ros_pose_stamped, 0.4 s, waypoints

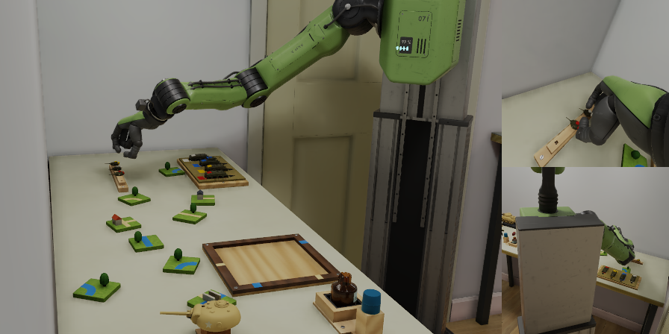R 448 -644 69, 20 -22 -96, -34 -93 14, 11, tips 17 29 106, 17 65 108, 6 43 74, -10 40 66. Base. Camera 1634 300 463, -87 -42 -27, -44 90 3
pose: {position: {x: 0.4482, y: -0.6437, z: 0.0688}, orientation: {x: 0.975, y: -0.161, z: 0.117, w: 0.093}}
gripper: {position: 0.0105}
thumb: {thumb_x: 0.0174, thumb_y: 0.0286, thumb_z: 0.1062}
index: {index_x: 0.0175, index_y: 0.0652, index_z: 0.1077}
middle: {middle_x: 0.0063, middle_y: 0.0431, middle_z: 0.0745}
ring: {ring_x: -0.0100, ring_y: 0.0402, ring_z: 0.0660}
base: {forward: 0.0000, left: 0.0000, turn_left: 0.000}

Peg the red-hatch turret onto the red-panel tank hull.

pose: {position: {x: 0.4366, y: -0.6437, z: 0.0506}, orientation: {x: 0.953, y: -0.280, z: 0.096, w: 0.059}}
gripper: {position: 0.0108}
thumb: {thumb_x: 0.0174, thumb_y: 0.0286, thumb_z: 0.1061}
index: {index_x: 0.0178, index_y: 0.0654, index_z: 0.1078}
middle: {middle_x: 0.0063, middle_y: 0.0431, middle_z: 0.0746}
ring: {ring_x: -0.0100, ring_y: 0.0403, ring_z: 0.0654}
